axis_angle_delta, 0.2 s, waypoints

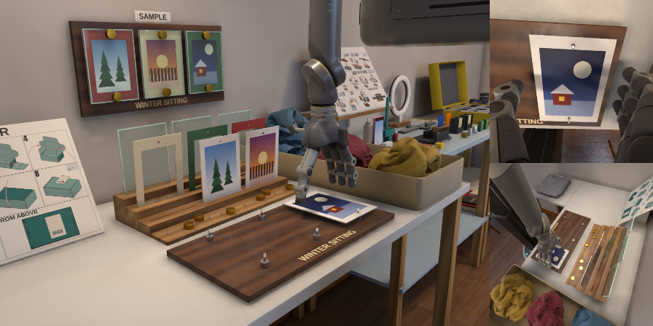R 361 -287 77, -1 -1 -100, -28 -96 1, 150, tips 0 -88 176, 30 86 178, 0 86 178, -30 85 178. Camera 16 666 401, 50 -83 -25, -86 -51 -3

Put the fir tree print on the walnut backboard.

position: 0.1 0.0 0.1; rotation: -0.82 -0.57 0.00 0.5; gripper: 14.5; thumb: 0.0 0.4 0.0; index: 0.0 -0.4 0.0; middle: 0.0 -0.4 0.0; ring: 0.0 -0.4 0.0
